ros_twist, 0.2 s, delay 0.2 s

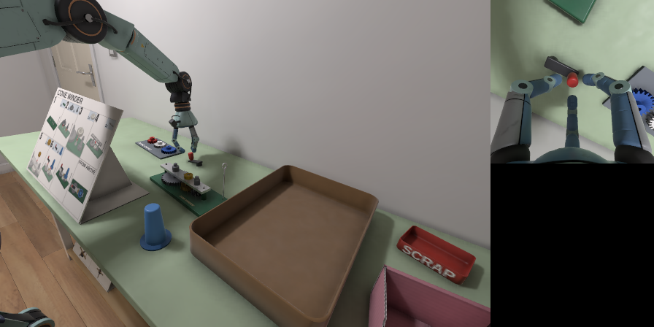R 640 -71 58, -5 -21 -98, 24 94 -22, 38, tips 0 -27 146, 23 14 147, -23 14 146. Base. Camera -2 -637 403, 81 39 -43, 47 -88 8

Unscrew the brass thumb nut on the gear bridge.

twist: {linear: {x: -0.011, y: -0.011, z: 0.026}, angular: {x: 0.00, y: 0.00, z: -0.17}}
gripper: {position: 0.030}
thumb: {thumb_x: 0.000, thumb_y: 0.021, thumb_z: 0.002}
index: {index_x: -0.020, index_y: -0.014, index_z: 0.000}
middle: {middle_x: 0.019, middle_y: -0.010, middle_z: 0.000}
cmd_vel: {linear: {x: 0.000, y: 0.000}, angular: {z: 0.00}}
